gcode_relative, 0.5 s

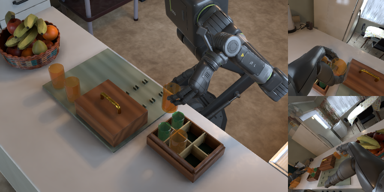R 455 -131 302, -14 97 -19, 99 14 -2, 96, tips 15 -12 123, 21 106 124, 4 106 125, -13 107 122, -28 104 102. L 419 491 191, 67 -37 -64, -48 -88 -1, 48, tips 15 -13 125, 23 -76 126, 6 -77 125, -10 -42 56, -22 -42 51. Base. Camera 868 1167 1039, -31 -60 -73, -90 44 2

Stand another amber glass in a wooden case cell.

T1 G91 G1 X-0.6 Y0.4 Z0.3
T2 G91 G1 X-36.8 Y72.7 Z-8.2 A-0.1 B-0.4 C4.6 S33.5
